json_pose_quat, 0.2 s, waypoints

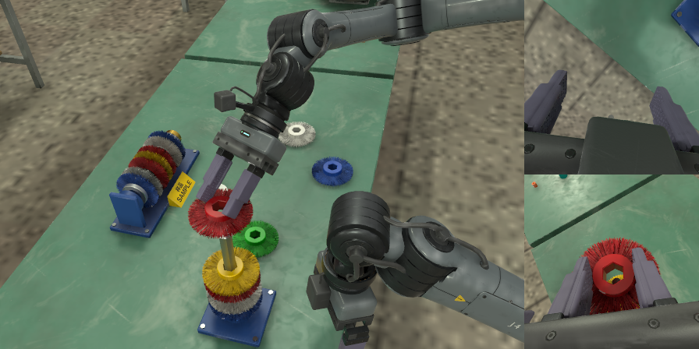R 657 -205 306, 65 47 -60, 58 -81 0, 44. L 536 -21 189, 12 0 -99, 0 -100 0, 94. Base. Camera 686 345 850, -13 -73 -67, -97 23 -6
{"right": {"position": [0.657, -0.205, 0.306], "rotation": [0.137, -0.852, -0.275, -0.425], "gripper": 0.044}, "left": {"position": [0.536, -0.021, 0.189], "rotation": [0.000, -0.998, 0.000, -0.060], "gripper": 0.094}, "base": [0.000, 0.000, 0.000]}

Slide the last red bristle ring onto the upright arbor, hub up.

{"right": {"position": [0.657, -0.204, 0.281], "rotation": [0.133, -0.855, -0.266, -0.425], "gripper": 0.033}}
